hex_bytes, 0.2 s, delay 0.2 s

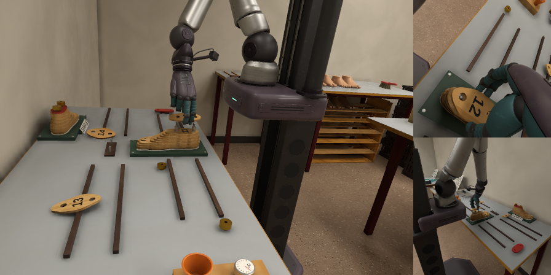R -40 261 863, -5 97 24, 24 24 -94, 47, tips 15 14 124, 24 76 125, 6 76 125, -10 42 56, -22 42 51. Base. Camera 378, 3 35 93, 100 -10 0

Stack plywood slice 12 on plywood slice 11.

7F88148178007EE7F2A9B800800800800800800800800800800800800800800800800800800
